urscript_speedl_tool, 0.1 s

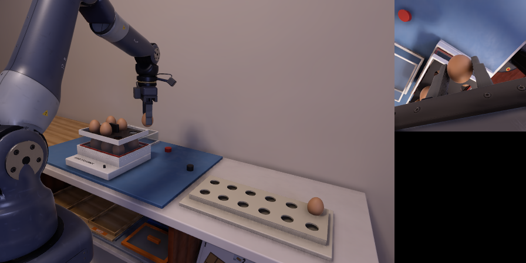R -164 234 872, 0 100 -1, 37 -1 -93, 40. Base. Camera 426, 2 29 96, 100 -6 0

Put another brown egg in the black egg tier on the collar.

speedl(in_tool([-0.110, -0.164, -0.012, 0.00, 0.00, 0.00]), a=5)
rq_move(176)
set_base([0.000, 0.000, 0.00])
